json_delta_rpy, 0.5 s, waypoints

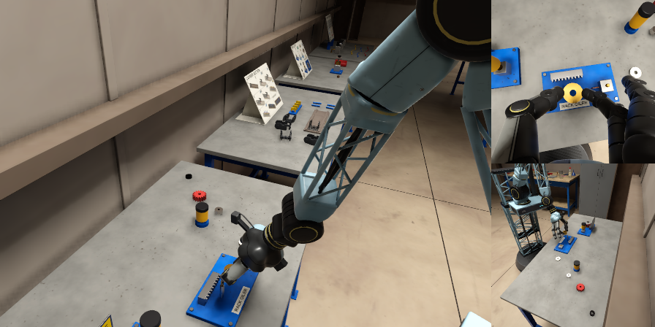R 627 84 121, 52 14 -84, 25 -97 -1, 31, tips 0 -29 175, 30 95 176, 0 26 178, -30 94 176. Base. Camera 188 527 773, 60 -63 -49, -70 -71 6

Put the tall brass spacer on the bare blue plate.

{"arm": {"position": {"x": -15.3, "y": 1.9, "z": -11.3}, "rotation": {"roll": 0.2, "pitch": 0.3, "yaw": 0.7}, "grip": 0.11, "thumb": {"thumb_x": 0.0, "thumb_y": 14.2, "thumb_z": -4.2}, "index": {"index_x": 0.0, "index_y": 0.2, "index_z": -0.1}, "middle": {"middle_x": 0.0, "middle_y": -23.1, "middle_z": -8.1}, "ring": {"ring_x": 0.0, "ring_y": 0.5, "ring_z": 0.0}}}
